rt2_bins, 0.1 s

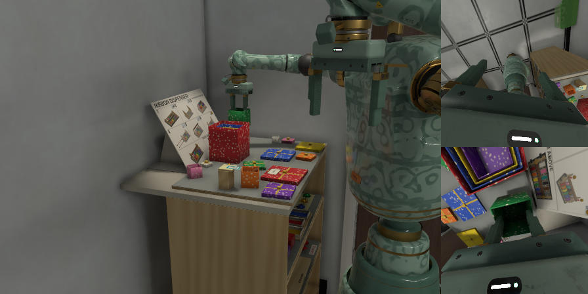R 392 -626 188, 1 -1 -100, 77 -64 1, 48. L 379 379 368, 1 0 -100, 50 -86 0, 110. Base. Camera 664 1003 502, -11 -95 -28, -99 12 -3

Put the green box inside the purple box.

0 130 132 141 127 129 129 136 128 128 128 128 128 128 0 128 128 128
